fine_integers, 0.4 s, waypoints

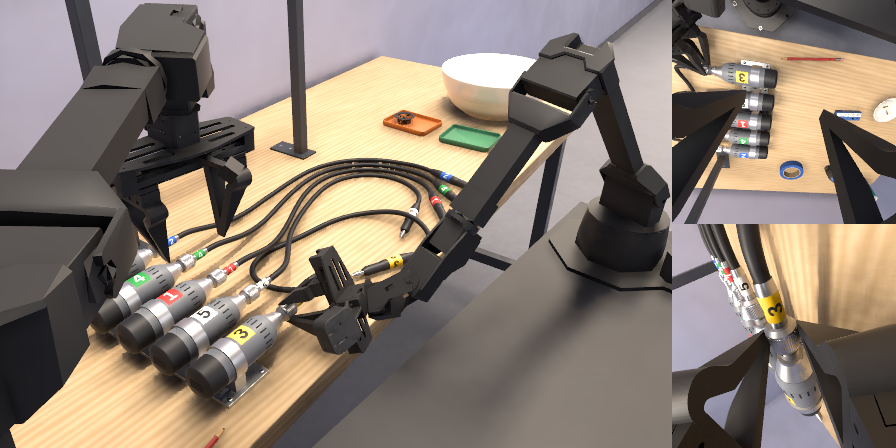R 358 11 47, 82 36 -44, -46 -4 -89, 24. L 303 186 284, 1 4 -100, 0 100 4, 66. Camera -145 470 613, 57 -63 -53, -75 -66 0
35799,1056,4713,-16608,12659,-6301,2421,30311,18589,28415,-7,31296,642,6600

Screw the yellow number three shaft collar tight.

35882,1115,4840,-18690,14541,-4204,1921,30304,18592,28420,-8,31295,639,6600
